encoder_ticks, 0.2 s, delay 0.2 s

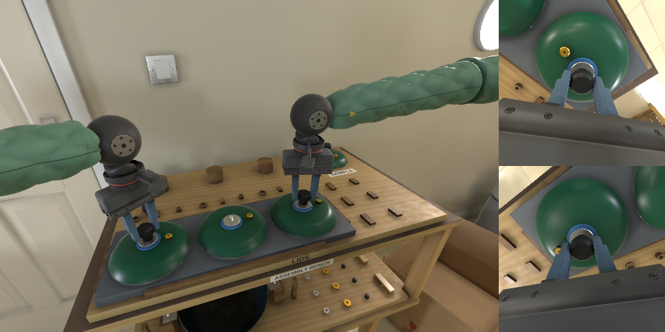R joints 111 40 -102 123 -76 82 -82, 610 -69 105, 0 1 -100, 29 96 0, 34. L joints 125 63 -119 126 104 -84 92, 612 314 106, 0 0 -100, -56 83 0, 35. Torso joints 472. Base. Camera 182 187 455, 85 -23 -47, -28 -96 -4
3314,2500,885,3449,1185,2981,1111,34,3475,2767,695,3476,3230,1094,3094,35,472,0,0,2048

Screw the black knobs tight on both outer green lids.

3355,2490,837,3448,1200,2949,1681,28,3448,2773,726,3477,3222,1081,2495,27,473,0,0,2048
